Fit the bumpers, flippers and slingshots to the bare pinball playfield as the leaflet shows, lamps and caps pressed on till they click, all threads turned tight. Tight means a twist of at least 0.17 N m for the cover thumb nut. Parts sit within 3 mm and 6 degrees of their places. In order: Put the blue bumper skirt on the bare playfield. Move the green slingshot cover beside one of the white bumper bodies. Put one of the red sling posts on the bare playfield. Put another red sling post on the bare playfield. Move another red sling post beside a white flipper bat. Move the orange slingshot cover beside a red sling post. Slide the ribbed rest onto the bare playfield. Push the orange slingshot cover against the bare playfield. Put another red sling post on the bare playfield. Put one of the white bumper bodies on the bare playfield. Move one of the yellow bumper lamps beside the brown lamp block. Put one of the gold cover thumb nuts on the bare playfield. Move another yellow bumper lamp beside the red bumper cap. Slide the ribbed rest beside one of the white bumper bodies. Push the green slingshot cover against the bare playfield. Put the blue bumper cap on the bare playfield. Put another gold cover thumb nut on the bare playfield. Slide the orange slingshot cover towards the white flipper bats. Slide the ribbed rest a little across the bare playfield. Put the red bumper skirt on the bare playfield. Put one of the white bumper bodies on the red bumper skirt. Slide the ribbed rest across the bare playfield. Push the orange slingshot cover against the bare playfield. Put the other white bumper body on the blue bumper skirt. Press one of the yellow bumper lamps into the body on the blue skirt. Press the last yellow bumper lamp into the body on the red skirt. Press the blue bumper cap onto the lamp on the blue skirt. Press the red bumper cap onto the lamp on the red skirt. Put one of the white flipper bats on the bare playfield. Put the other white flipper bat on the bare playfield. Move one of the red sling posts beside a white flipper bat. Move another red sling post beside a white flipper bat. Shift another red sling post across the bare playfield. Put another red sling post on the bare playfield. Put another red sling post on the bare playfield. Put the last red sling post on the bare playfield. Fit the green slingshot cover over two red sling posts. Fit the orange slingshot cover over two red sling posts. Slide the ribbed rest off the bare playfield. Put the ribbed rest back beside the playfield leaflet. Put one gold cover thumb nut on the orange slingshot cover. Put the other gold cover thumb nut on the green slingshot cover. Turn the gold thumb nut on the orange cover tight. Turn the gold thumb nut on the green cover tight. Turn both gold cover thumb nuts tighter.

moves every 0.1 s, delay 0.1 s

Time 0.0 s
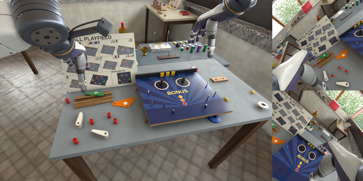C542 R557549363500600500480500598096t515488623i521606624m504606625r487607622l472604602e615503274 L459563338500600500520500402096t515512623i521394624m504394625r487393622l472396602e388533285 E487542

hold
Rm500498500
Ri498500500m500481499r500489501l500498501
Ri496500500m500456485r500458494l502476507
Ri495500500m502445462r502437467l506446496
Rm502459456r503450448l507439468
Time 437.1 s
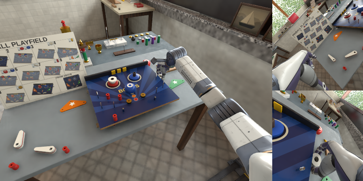C544 R540628414500600500484500599043t515517625i524576625m506576625r490540567l479539560e579595316 L374582287500600500510500401073t515513623i515394624m506457575r490460566l478461559e367581197 E487544

Rt500499500i500498500m500495500
Rt500505499i500498499m500499499r500500499l500500499
Rt501512498i500496499m500497499r500500497l501500497
Rt501517497i499494499m500495498
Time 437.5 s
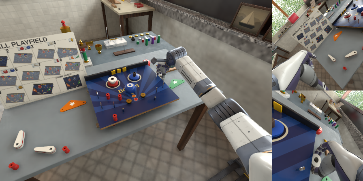C544 R540628414500600500484500599041t515517625i524573625m506574625r490540566l478539559e579595316 L374582287500600500510500401073t515513623i515394624m506457575r490460566l478461559e367581197 E487544

Rt501515497r500500497l501501497
Rt501515497i499492499m500492498r500500497l501500497
Rr500500497l500500498
Rr500500497l500500498
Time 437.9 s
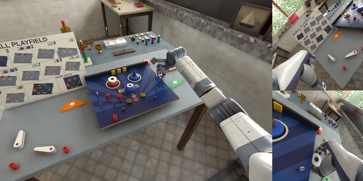C544 R540628414500600500484500599039t515520624i524574625m506574625r490540561l479539555e579595316 L374582287500600500510500401073t515513623i515394624m506457575r490460566l478461559e367581197 E487544

hold
Rr500500497l500501498
hold
hold
R501499500r500501498l500501498
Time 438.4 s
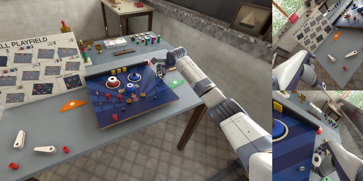C544 R540628414500600500484500599039t515519624i524574625m506574625r490540558l479540553e579595316 L374582287500600500510500401073t515513623i515394624m506457575r490460566l478461559e367581197 E487544

R501495500
R501486500
R500472501r499502499
R499456500
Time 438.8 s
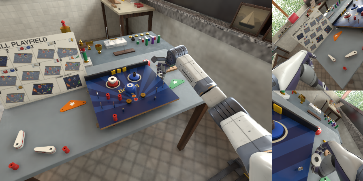C544 R540623414500600500484500599039t515519624i524574625m506574625r490541556l478541551e579593317 L374582287500600500510500401073t515513623i515394624m506457575r490460566l478461559e367581197 E487544

R493446499
R482446495
R466457491
R452474487e478489511
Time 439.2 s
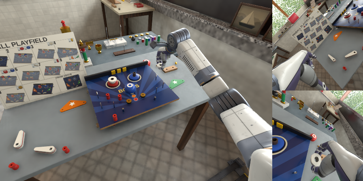C544 R532602412499600500484500599039t515519624i524574625m506574625r490542556l478541551e576586322 L374582287500600500510500401073t515513623i515394624m506457575r490460566l478461559e367581197 E487544

R442489485
R440496485
R441501485
R443505485
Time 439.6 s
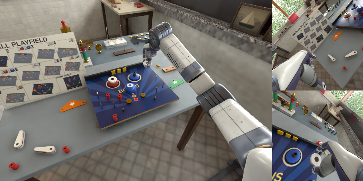C544 R509600406500600500484500599039t515519624i524574625m506574625r490542556l478541551e565585325 L374582287500600500510500401073t515513623i515394624m506457575r490460566l478461559e367581197 E487544

R455511488
R476517493
R493517498
R500511500
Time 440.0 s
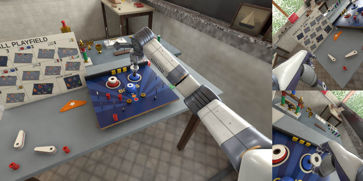C544 R500605404500600500484500599039t515519624i524574625m506574625r490542556l478541551e558588324 L374582287500600500510500401073t515513623i515394624m506457575r490460566l478461559e367581197 E487544

Rt502514498r500501500
hold
hold
R500500501500500501500
